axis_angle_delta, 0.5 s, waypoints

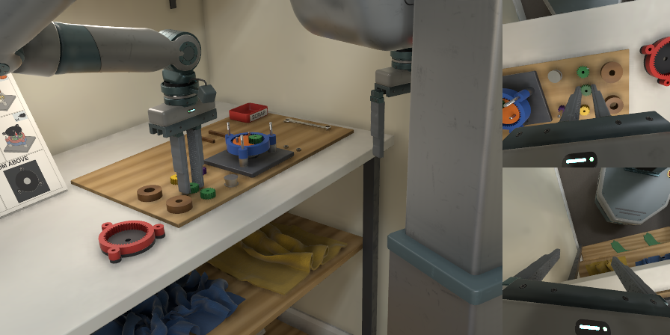R 415 -316 31, 0 0 -100, 0 100 0, 128. L 504 135 25, 0 0 -100, -37 93 0, 25. Base. Camera -481 467 486, 83 -39 -39, -45 -89 -7

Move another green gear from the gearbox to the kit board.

right position: 0.0 0.0 0.0; rotation: -0.38 -0.92 0.06 0.1
left position: 0.0 0.0 0.0; rotation: -0.45 -0.59 -0.67 0.1; gripper: 3.9
base: 0.0 0.0 0.0
